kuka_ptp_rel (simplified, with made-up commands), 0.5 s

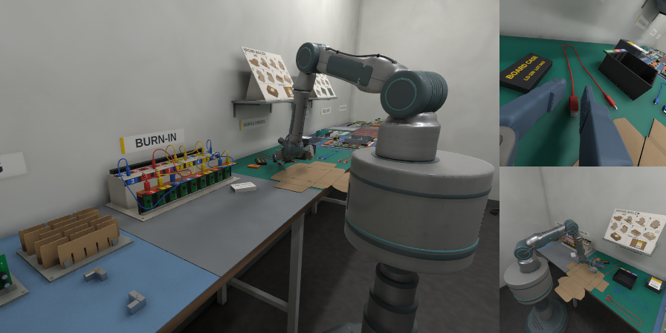R joints 25 66 105 -152 59 -10, 615 -384 834, 58 -71 -40, -75 -66 9, 29. Torso joints 244. Base. Camera -16 880 1177, 53 -80 -27, -83 -55 0

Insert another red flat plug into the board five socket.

PTP_REL {A1 0.76, A2 1.26, A3 -0.40, A4 -2.13, A5 0.59, A6 0.74}
